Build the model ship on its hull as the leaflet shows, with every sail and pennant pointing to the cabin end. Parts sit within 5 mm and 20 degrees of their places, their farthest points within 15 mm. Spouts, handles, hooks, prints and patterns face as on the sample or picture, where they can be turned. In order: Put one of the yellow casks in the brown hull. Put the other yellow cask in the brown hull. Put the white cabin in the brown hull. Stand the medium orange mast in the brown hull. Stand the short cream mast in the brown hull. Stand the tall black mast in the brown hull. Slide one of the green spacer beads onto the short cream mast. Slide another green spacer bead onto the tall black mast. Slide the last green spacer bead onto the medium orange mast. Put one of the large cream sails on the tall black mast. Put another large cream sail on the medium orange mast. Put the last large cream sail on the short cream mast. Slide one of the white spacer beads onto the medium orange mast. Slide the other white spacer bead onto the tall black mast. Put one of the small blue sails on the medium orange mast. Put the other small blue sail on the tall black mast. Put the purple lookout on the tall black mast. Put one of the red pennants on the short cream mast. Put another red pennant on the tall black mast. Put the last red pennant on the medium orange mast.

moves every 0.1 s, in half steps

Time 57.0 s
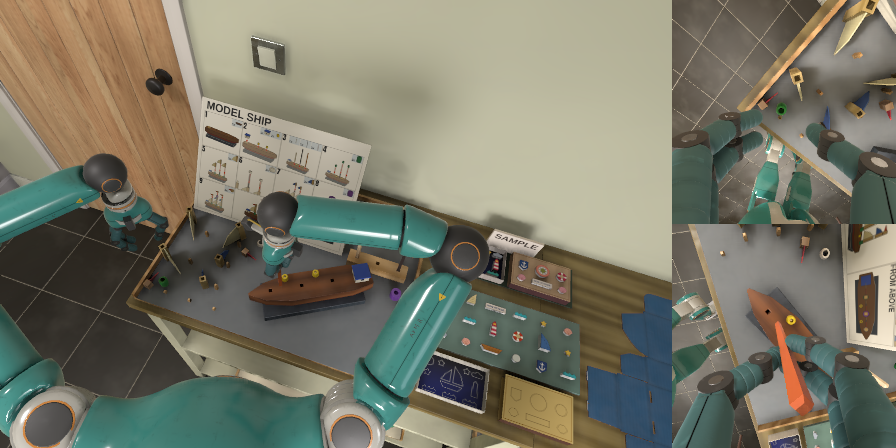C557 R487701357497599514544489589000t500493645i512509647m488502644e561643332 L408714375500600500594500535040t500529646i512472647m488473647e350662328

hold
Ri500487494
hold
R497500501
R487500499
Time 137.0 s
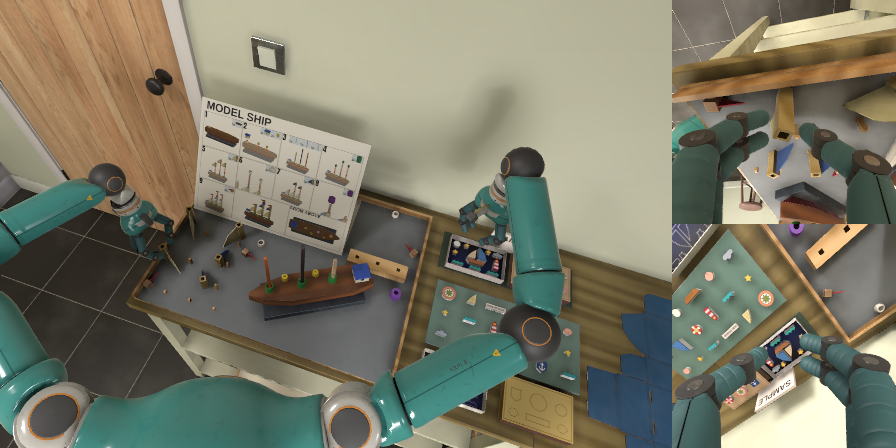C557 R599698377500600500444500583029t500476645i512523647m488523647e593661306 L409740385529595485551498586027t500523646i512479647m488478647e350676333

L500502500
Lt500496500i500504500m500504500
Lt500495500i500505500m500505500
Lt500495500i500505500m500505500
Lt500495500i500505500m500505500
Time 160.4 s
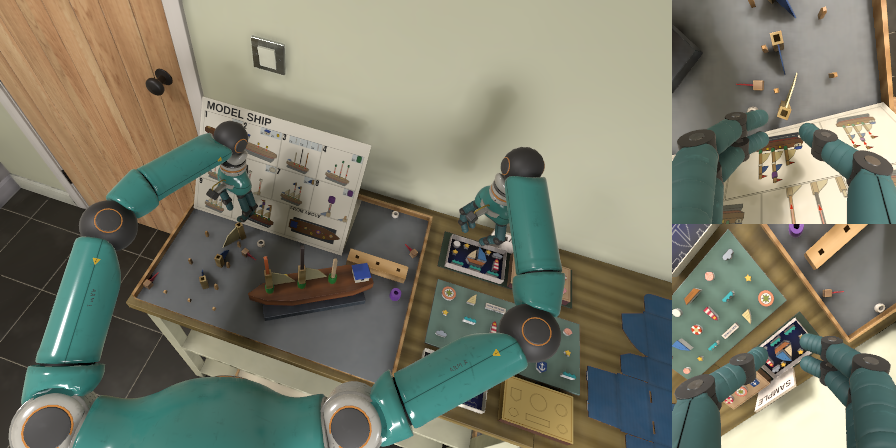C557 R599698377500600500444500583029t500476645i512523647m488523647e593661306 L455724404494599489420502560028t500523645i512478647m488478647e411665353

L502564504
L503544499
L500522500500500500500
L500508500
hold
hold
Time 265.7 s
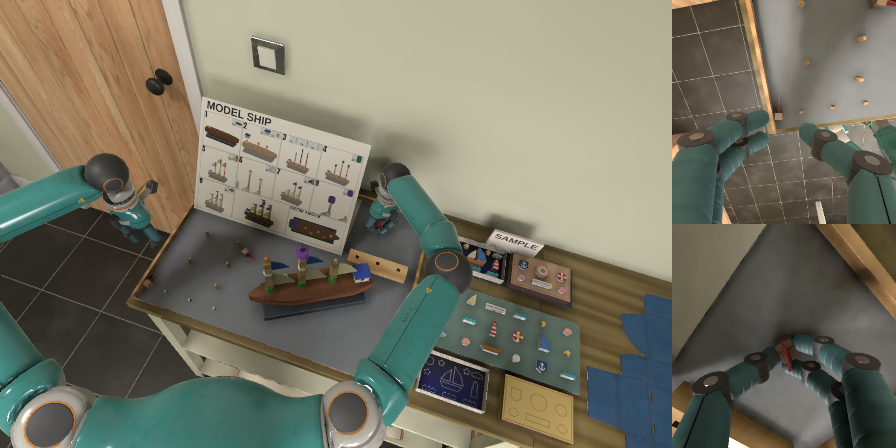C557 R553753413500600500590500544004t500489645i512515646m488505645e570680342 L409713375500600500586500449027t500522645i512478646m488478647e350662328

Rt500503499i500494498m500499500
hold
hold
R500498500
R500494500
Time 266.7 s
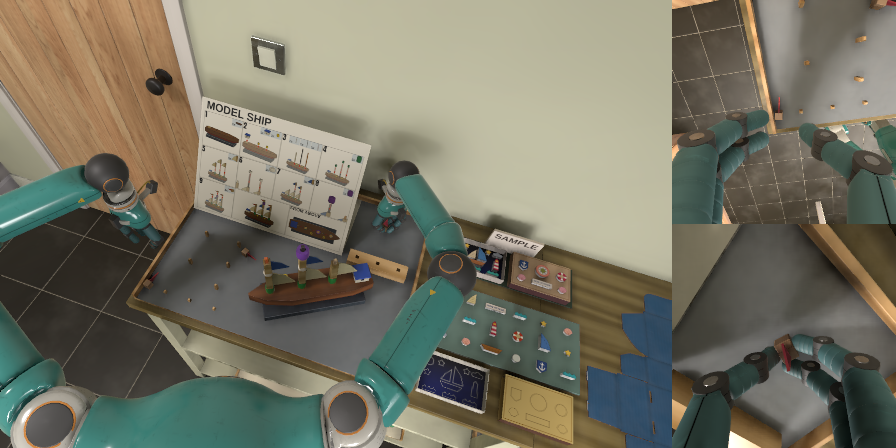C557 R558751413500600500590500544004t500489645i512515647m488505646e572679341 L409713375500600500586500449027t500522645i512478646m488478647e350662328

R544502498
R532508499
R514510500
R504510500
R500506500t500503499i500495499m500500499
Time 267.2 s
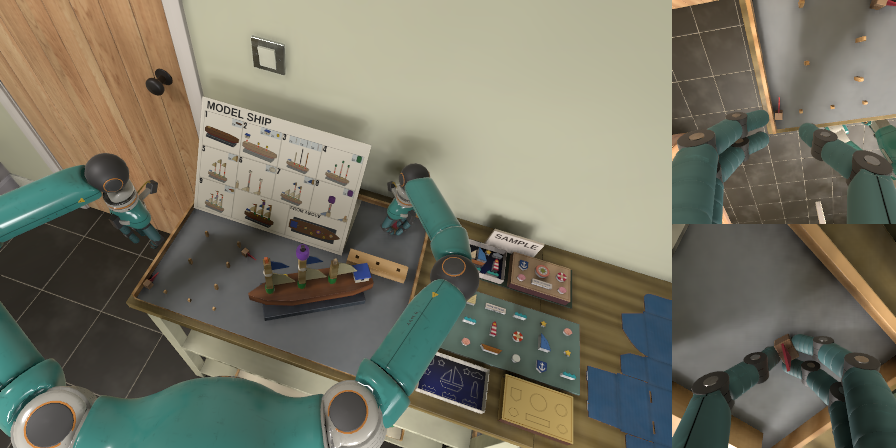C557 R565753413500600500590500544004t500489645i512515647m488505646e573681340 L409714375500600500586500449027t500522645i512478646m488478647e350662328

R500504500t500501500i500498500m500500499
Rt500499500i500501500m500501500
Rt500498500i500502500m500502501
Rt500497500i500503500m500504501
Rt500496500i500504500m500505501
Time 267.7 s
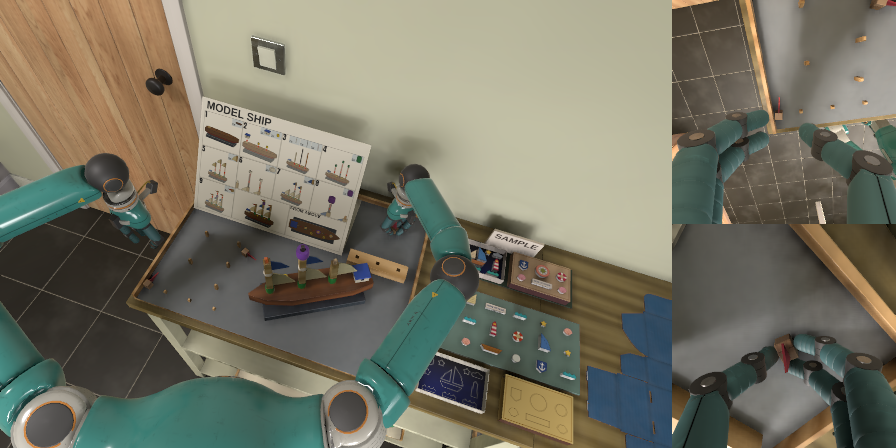C557 R565753413500600500590500544010t500486646i512518647m488508646e573681340 L409713375500600500586500449027t500522645i512478646m488478647e350662328

Rt500491500i500509500m500514501
Rt500492500
Rt500494500m500510500
hold
hold
hold
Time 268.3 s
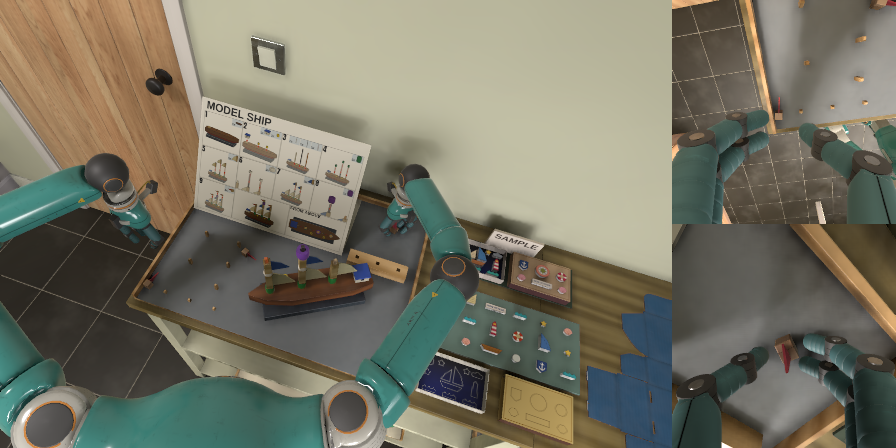C557 R565753413500600500590500544029t500477646i512526647m488521646e573681340 L409713375500600500586500449027t500522645i512478646m488478647e350662328

hold
R500488500
R500476500
R500460500i500498500
R501454498i500496500e498474499
R501458498
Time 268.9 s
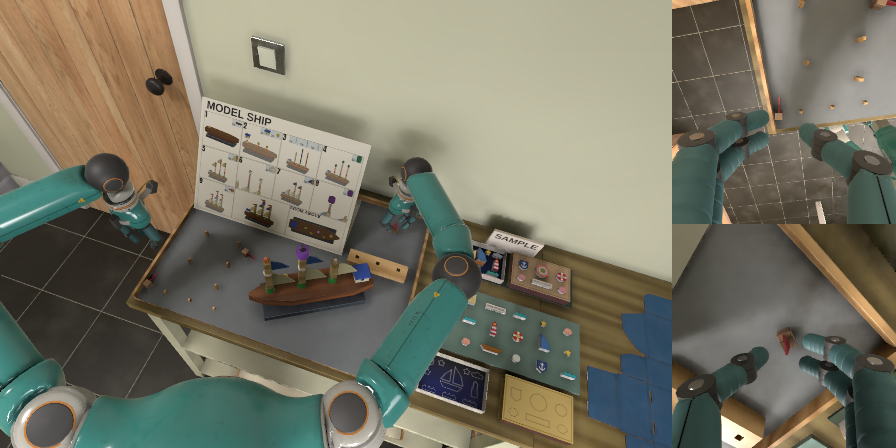C557 R565746413500600500590500544029t500477646i512524647m488522646e573678339 L409713375500600500586500449027t500522645i512478646m488478647e350662328

R500470500500498500500
R500484500500486500500
R502490501500472500500
R500492500500464500500
R499494502500464500500
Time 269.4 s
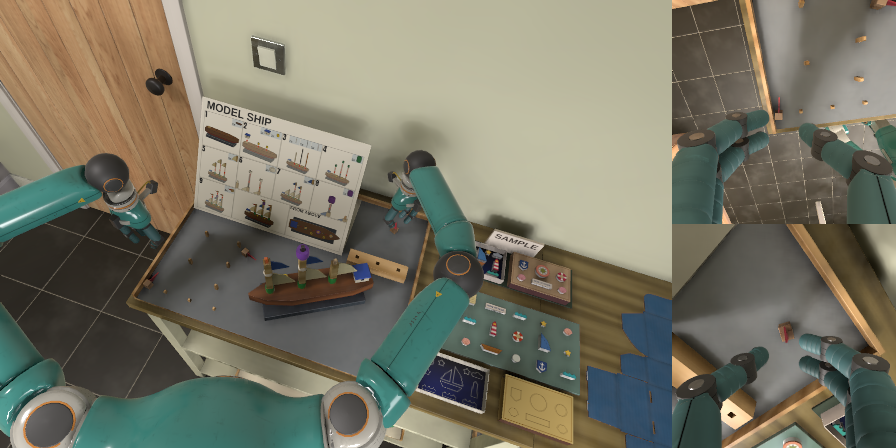C557 R565740413499600500581500559028t500477646i512522647m488522646e573676339 L409714375500600500586500449027t500522645i512478646m488478647e350662328

R498496503501466498500
R495498504501466498500t500501500i500499500
R494502506500466500500t500504499i500497499m500498500
R495504508500466500500t500502500i500498500
R495506508500464500500t500503499i500497499
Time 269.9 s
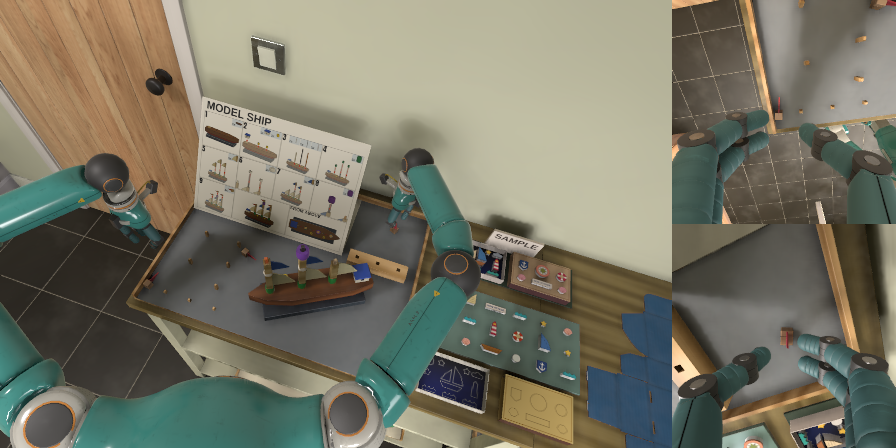C557 R564740414500600500558500581024t500479645i512520646m488520646e572677340 L409713375500600500586500449027t500522645i512478646m488478647e350662328

R494506506500464500500t500499500i500499500
R496506502500466500500i500501500e495498504
R499504502500468500500i500501500
R500502500501480498500
hold
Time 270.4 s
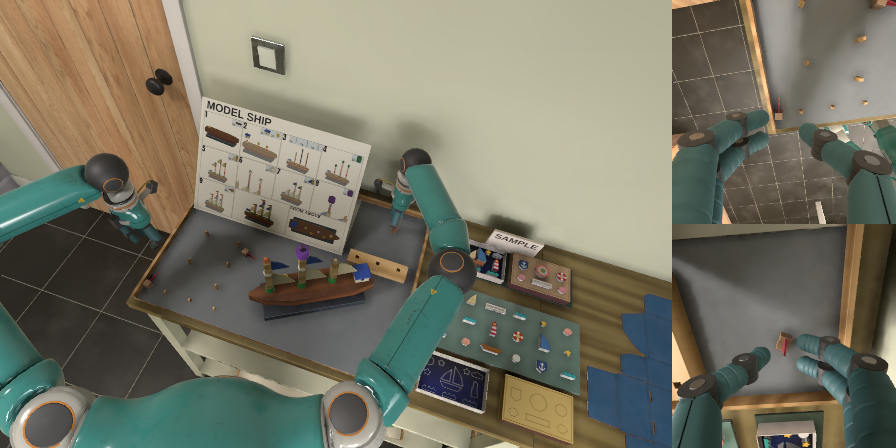C557 R563742415500600500533500595024t500479645i512520646m488520646e571677341 L409714375500600500586500449027t500522645i512478646m488478647e350662328

hold
R502498501
hold
R500500500
R499508502
R499518502499502502500
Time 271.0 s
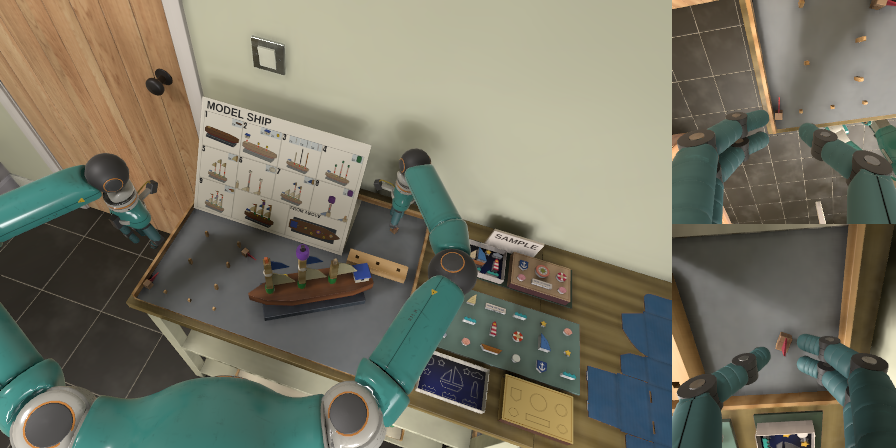C557 R563742415500600500533500595024t500479645i512520646m488520646e571677341 L409713375500600500586500449027t500522645i512478646m488478647e350662328

R499534502
R499548502
R500546500
R500534500
R500518500
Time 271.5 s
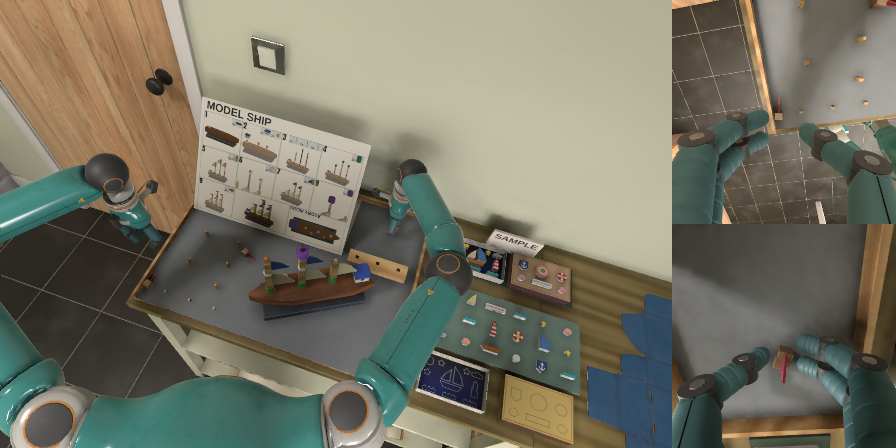C557 R563751415499600500533500594024t500479645i512520646m488520646e571682342 L409714375500600500586500449027t500522645i512478646m488478647e350662328

hold
hold
Rt500503500i500497500m500497500
Rt500504500i500496500m500496500
Rt500504500i500496500m500496500
Rt500504500i500496500m500496500
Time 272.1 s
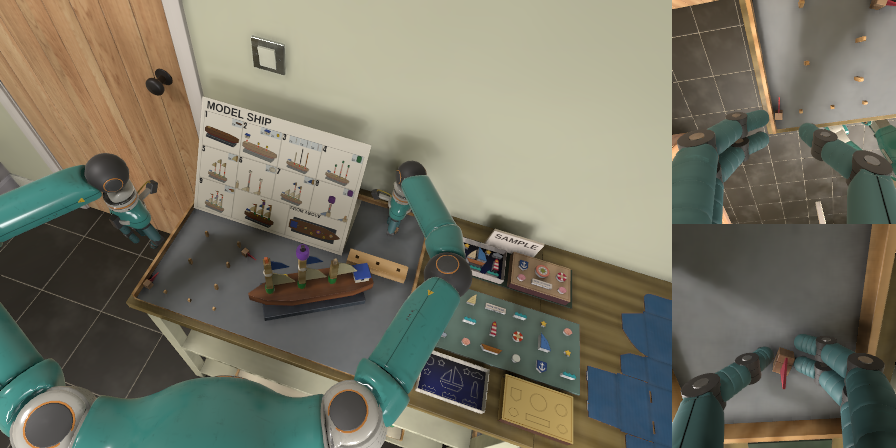C557 R563753415499600500533500594018t500482645i512517646m488517646e571683342 L409713375500600500586500449027t500522645i512478646m488478647e350662328

Rt500504500i500496500m500496500
Rt500504500i500496500m500496500
Rt500504500i500496500m500496500
Rt500499500i500496500m500501500
Ri500496500m500501500
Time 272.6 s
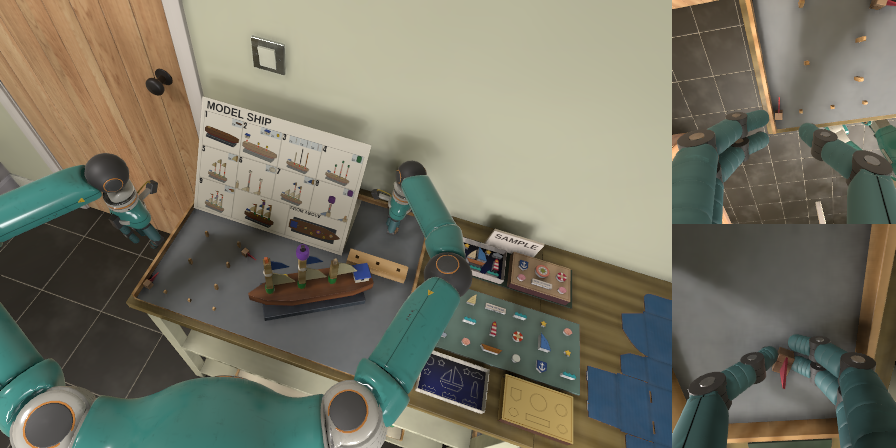C557 R563753415499600500533500594010t500486646i512512646m488514647e571683342 L409713375500600500586500449027t500522645i512478646m488478647e350662328

Ri500496500
Ri500496500
Ri500495500
Rt500501500i500499500m500498500
Rt500505499i500498499m500496499
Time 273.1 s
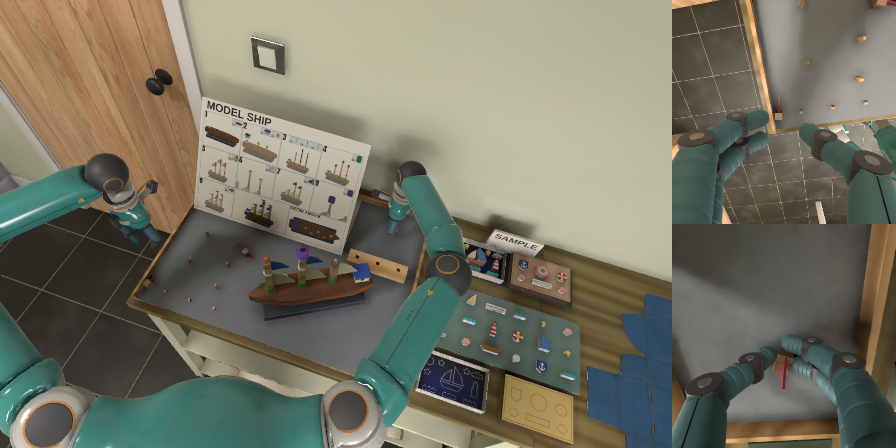C557 R563753415499600500533500594009t500484645i512506646m488514647e571683342 L409713375500600500586500449027t500522645i512478646m488478647e350662328

Rt500505500i500498500m500494500
Rt500501500i500499500m500499500
Rt500502499i500498499m500496498
Rt500506497i500496498m500493497
hold
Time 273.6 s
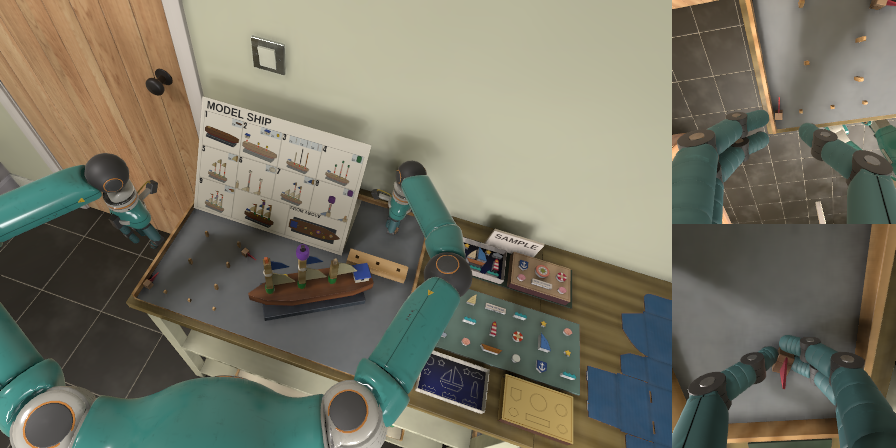C557 R563753415499600500533500594005t500486645i512504646m488513647e571683342 L409713375500600500586500449027t500522645i512478646m488478647e350662328

Rt500507498i500496499
Rt500506498m500492497
hold
hold
R500498500
R500496500
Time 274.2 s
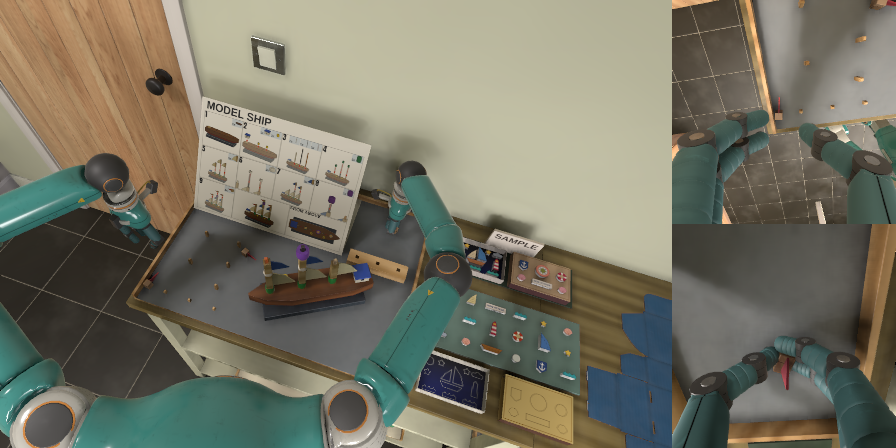C557 R563753415499600500533500594002t500488645i512500644m488513647e571683342 L409713375500600500586500449027t500522645i512478646m488478647e350662328

R500492500
R500490500502500501500
R501488498511500509500
R501486498519500519500
R504482498522500524500
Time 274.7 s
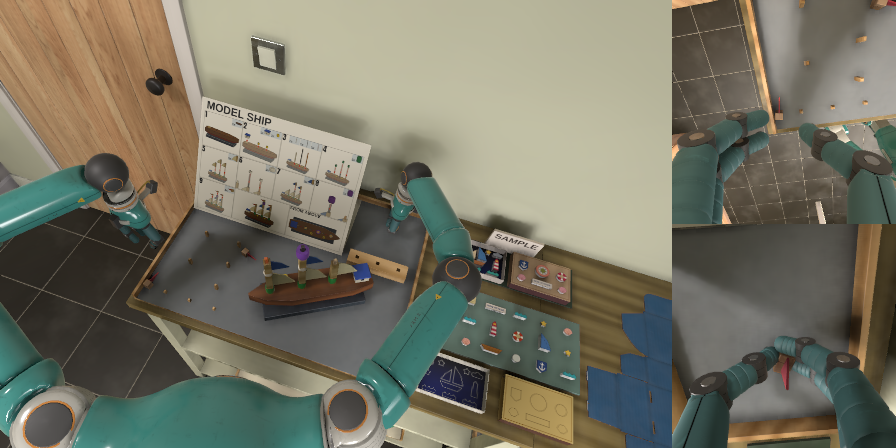C557 R563750415495600505533497594002t500488645i512500644m488513647e576681337 L409714375500600500586500449027t500522645i512478646m488478647e350662328

R501482498524500525500
R497484498524500525500
R491486499524500525500
R484486502524500525500e533496460
R482488502524498525500
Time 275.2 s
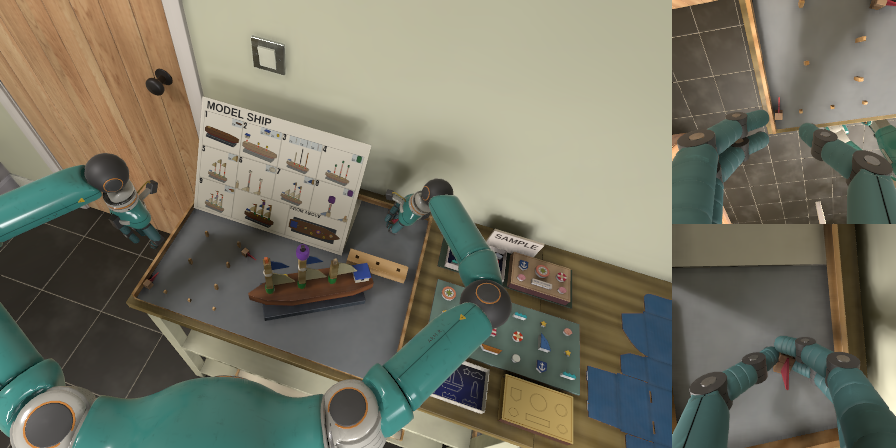C557 R561746416471591529536482592002t500488645i512500644m488513647e587681325 L409714375500600500586500449027t500522645i512478646m488478647e350662328

R481488504523498527500
R483488508523500527500
R485494509524500525500
R487498508524500525500
R491506506524500525500
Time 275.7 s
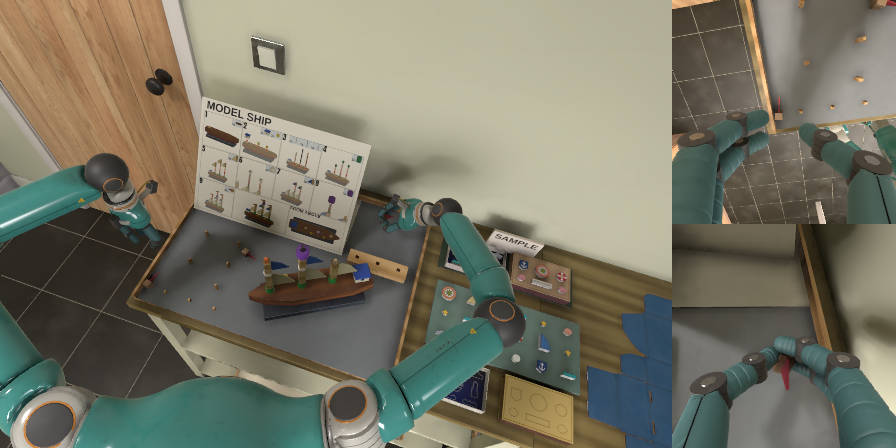C557 R556743418452574547541471587002t500488645i512500644m488513647e592684318 L409713375500600500586500449027t500522645i512478646m488478647e350662328

R495512504524500525500
R498516503524500525500
R499516502524500525500
R500512500524500525500e511564479
R503508499524500522500e509568479
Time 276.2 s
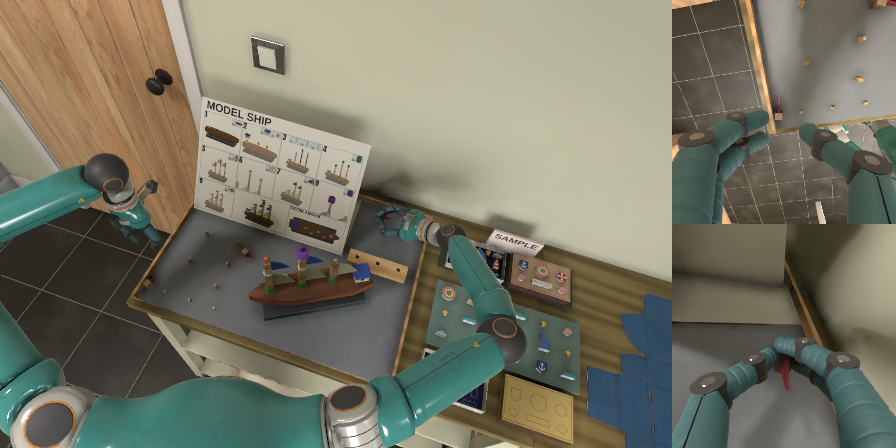C557 R555746419438549561549463579002t500488645i512500644m488513647e596695312 L409713375500600500586500449027t500522645i512478646m488478647e350662328

R504506498515500514500
hold
hold
hold
R500512500
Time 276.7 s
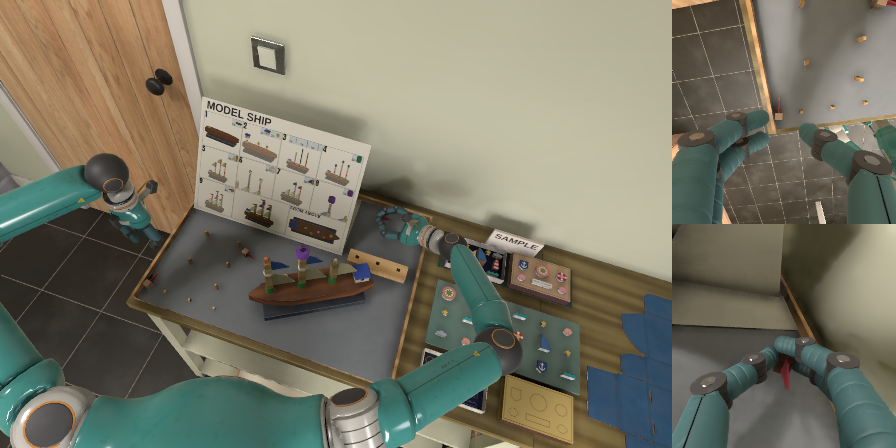C557 R555746419435541564551461576002t500488645i512500644m488513647e596701310 L409714375500600500586500449027t500522645i512478646m488478647e350662328

R500524500
R498528499e497528501
R500522500t500504499m500493498e498526496
R500514500t500501500m500498499
Rt500499500i500501500m500501500
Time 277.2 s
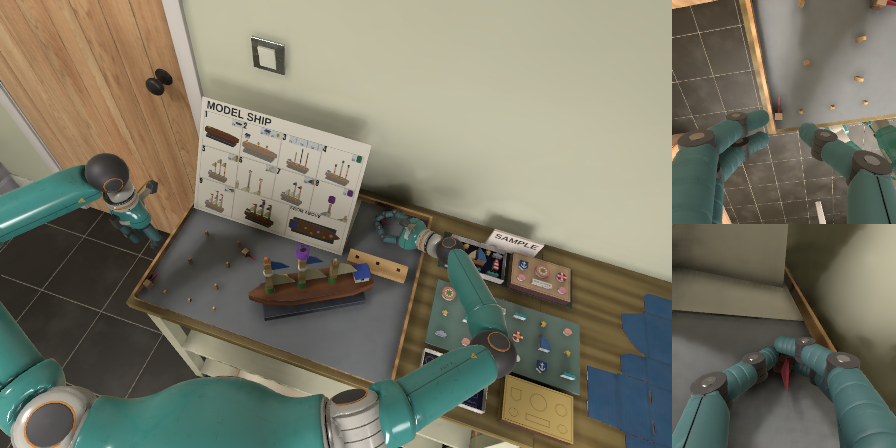C557 R555752419435541564551461577002t500487645i512500644m488514647e596706310 L409714375500600500586500449027t500522645i512478646m488478647e350662328

Rt500498500i500503500m500502500
Rt500497499i500504500m500503499
Rt500496500i500505501m500504500
Rt500491500i500518502m500508500
Rt500493501i500517502m500506500
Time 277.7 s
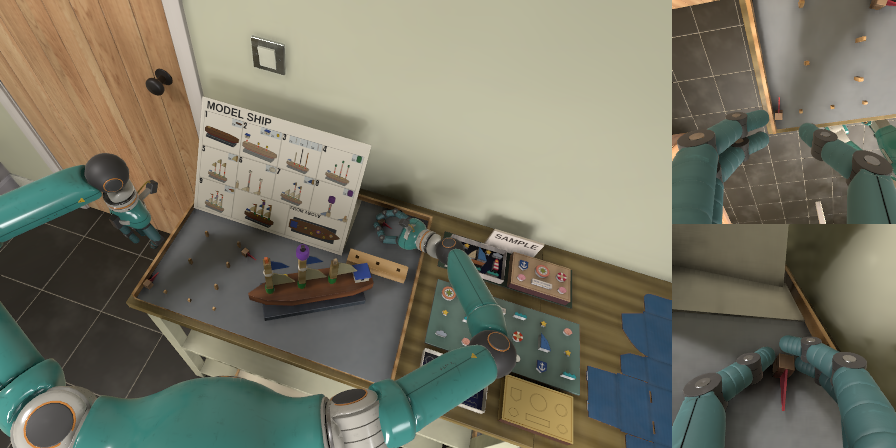C557 R555752419435541564551461577014t500482645i512507645m488519647e596706310 L409713375500600500586500449027t500522645i512478646m488478647e350662328

Ri500514501
Ri500507501m500501500
Ri500504500
hold
hold
R500492500
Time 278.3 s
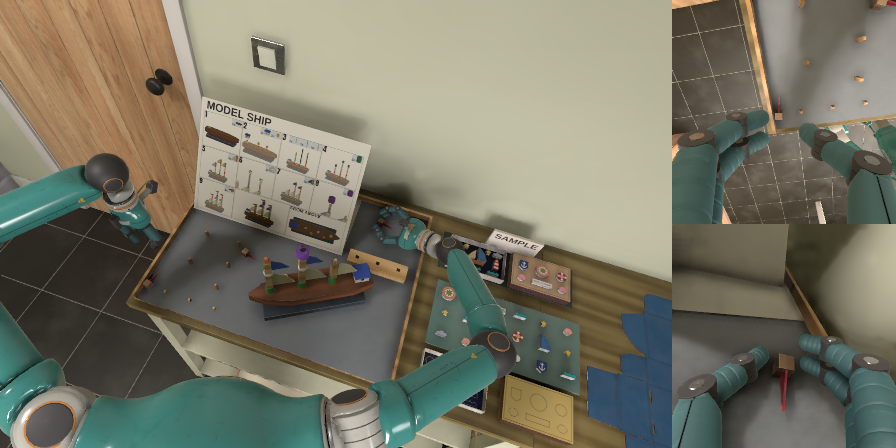C557 R555752419435541564551461577028t500477646i512522646m488523647e596706310 L409713375500600500586500449027t500522645i512478646m488478647e350662328

R500484500
R500472500e503494495
R500468500e503498495
R500472500e503494495
R500480500498500499500e502492497
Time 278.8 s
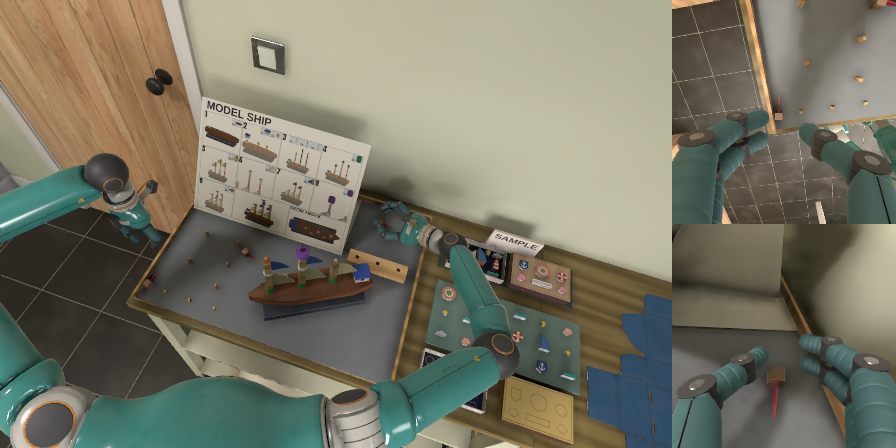C557 R555745419435541564551461577028t500477646i512522646m488522647e596704309 L409714375500600500586500449027t500522645i512478646m488478647e350662328

R500484500486504496500e501478506
R499490502474506493500e497464515
R499492502469508489500e494458520
R499492502467510488500
R500490500467512488500
